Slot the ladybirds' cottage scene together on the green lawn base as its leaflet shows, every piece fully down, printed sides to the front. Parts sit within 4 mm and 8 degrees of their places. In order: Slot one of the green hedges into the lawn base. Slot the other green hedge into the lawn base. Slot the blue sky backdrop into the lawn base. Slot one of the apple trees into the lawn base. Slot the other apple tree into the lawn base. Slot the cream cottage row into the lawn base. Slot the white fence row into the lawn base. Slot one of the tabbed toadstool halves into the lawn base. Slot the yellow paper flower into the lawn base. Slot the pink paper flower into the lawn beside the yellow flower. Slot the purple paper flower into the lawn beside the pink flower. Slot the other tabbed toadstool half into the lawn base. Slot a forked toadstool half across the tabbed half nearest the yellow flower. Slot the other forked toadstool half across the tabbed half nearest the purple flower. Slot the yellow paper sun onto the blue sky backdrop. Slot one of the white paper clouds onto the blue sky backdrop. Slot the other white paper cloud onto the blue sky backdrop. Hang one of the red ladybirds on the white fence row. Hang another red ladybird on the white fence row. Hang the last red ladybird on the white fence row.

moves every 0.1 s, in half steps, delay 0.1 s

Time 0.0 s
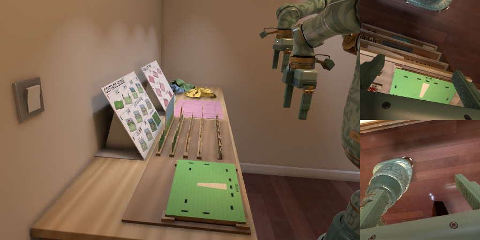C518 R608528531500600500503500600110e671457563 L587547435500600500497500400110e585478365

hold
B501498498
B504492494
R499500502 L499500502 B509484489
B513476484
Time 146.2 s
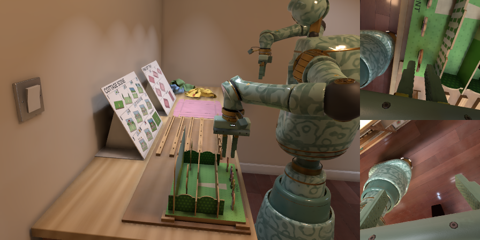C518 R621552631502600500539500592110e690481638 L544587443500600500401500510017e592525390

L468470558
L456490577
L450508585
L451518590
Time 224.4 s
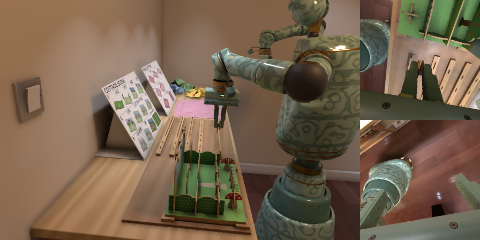C518 R621552631502600499539500592110e690480638 L537570458500600501401500510009e575518396

L489524408e557540483
L491538431e541534489
L494546454e526522496
L497540477e514512497
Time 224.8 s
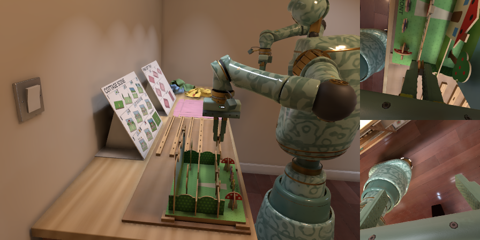C518 R621552631502600499539500592110e690480638 L534575439500600501401500510009e588527392

L501528492497500501500e504510502
L501516498e503504499
hold
hold
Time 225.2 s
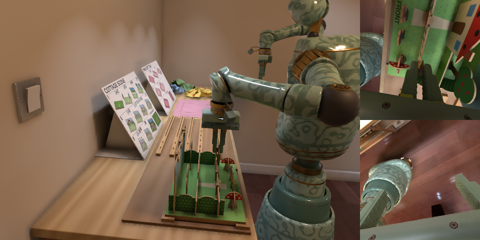C518 R621552631502600500539500592110e690480638 L534582436500600499401500510009e590529392

hold
L501512498
L502524496
L501524498501500503500
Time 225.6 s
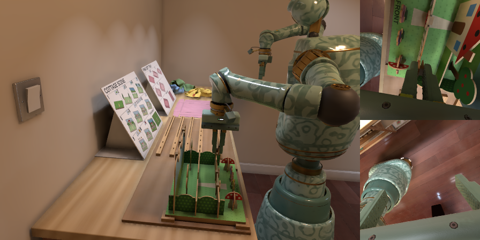C518 R621552631502600499539500592110e690480638 L534583436500600499401500510009e590529392

L502518501e505496498
L502514501e498486499
L500514500
L500514500
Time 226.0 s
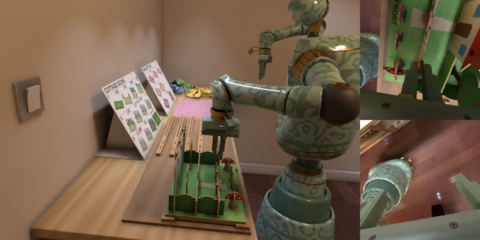C518 R621552631502600500539500592110e690480638 L534588436499600500401499510009e590528391

L498514499
L500514500499500497500
L500510500498500495500
L500506500500500496500
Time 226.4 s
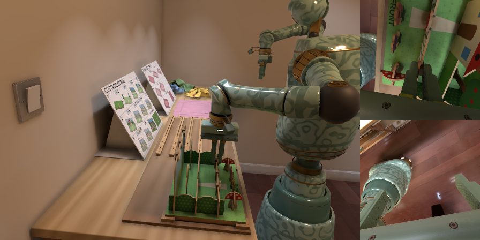C518 R621552631502600499539500592110e690480638 L534591436500600499401500510009e589527391

hold
hold
L501500498500500500514
hold
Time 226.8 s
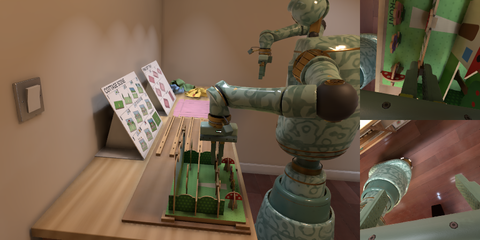C518 R621552631502600499539500592110e690480638 L534592436502600499401502510009e588526392

hold
hold
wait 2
L500488500500500500517
L502474501
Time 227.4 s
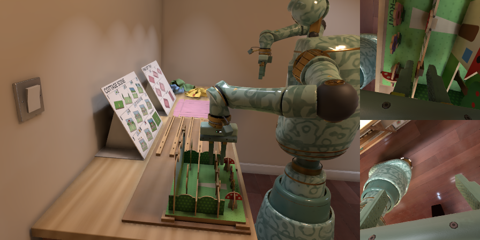C518 R621552631502600499539500592110e690480638 L534592436502600499401502510023e588526392

L502454501
L501438503
L506420507
L515410511
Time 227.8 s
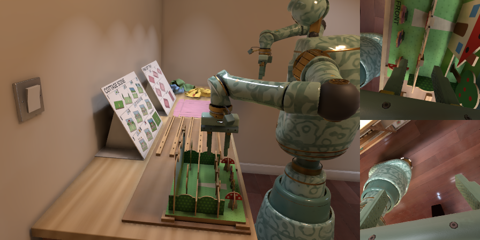C518 R621552631502600500539500592110e690480638 L534582436502600499401502510040e589526391

L526406515500500500500
L534412521502500501500
L536428522
L533442520
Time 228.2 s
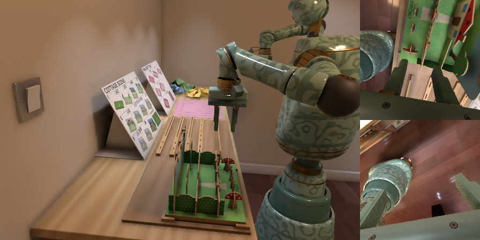C518 R621552631502600500539500592110e690480638 L539562439500600500400500510040e590523391

L522460514
L513474510
L508488506
L504496502500500500500
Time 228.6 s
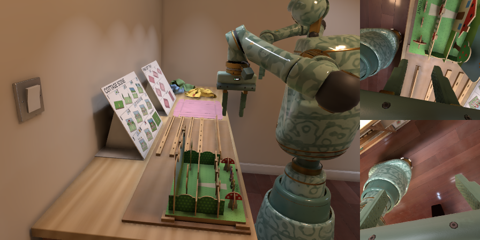C518 R621552631502600499539500592110e690480638 L544553442500600500400500510040e589521391

hold
hold
L500500500
hold
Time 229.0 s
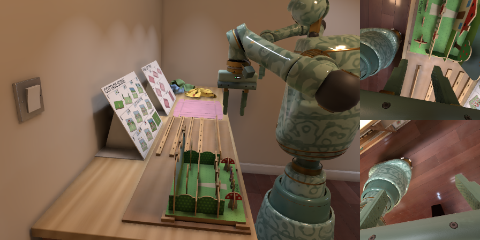C518 R621552631502600499539500592110e690480638 L544553442500600499400500510040e589521391

hold
hold
hold
hold
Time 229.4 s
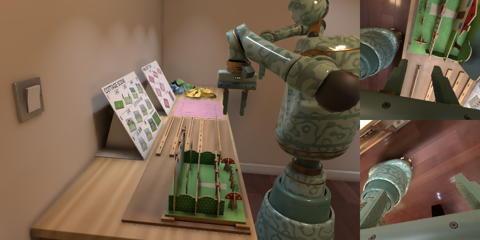C518 R621552631502600499539500592110e690480638 L544553443500600499400500510040e589521391

hold
hold
hold
hold
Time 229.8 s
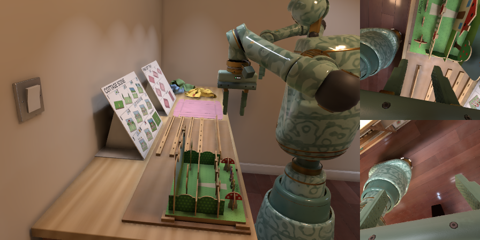C518 R621552631502600499539500592110e690480638 L544553443500600499400500510040e589521391

done
